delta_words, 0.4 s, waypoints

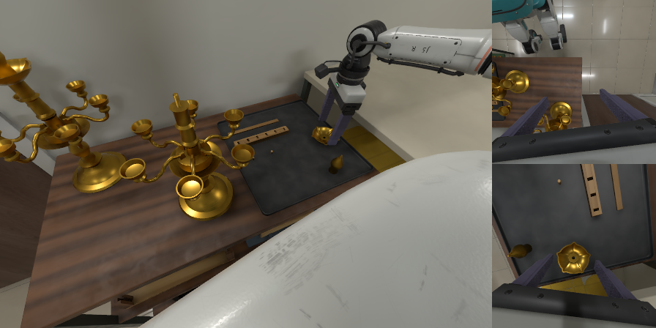R 264 426 484, 0 100 0, -1 0 100, 103. L -422 153 109, 0 100 0, -85 0 -53, 128. Base. Head -32 52. Camera 476, 0 78 62, 100 0 0

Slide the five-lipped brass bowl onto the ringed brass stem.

R down 24 near 2 tipaway 0 open 1 L down 1 B500500499 E500500
